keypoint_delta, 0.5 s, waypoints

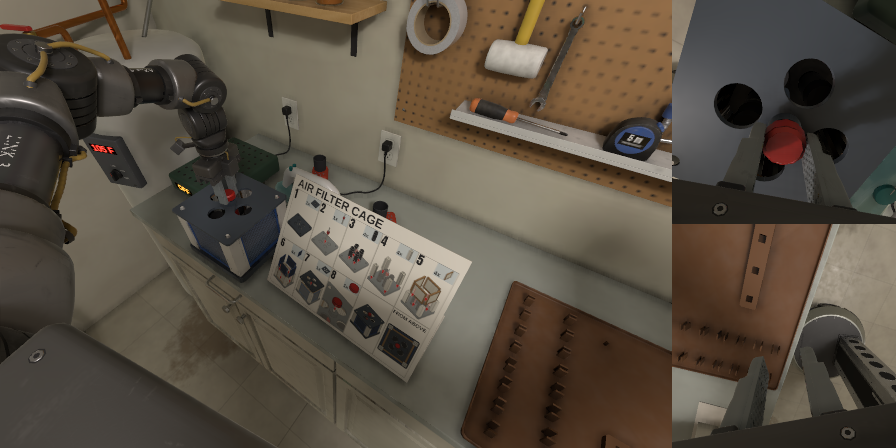R 476 390 20, 0 100 0, -9 0 -100, 30. L -275 519 608, 0 100 -1, 35 0 94, 33. Base. Head 25 46. Camera 1587, 0 72 70, 100 0 0

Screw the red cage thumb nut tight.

R500499501 L499500501499500490501500510 B500500500 E500500
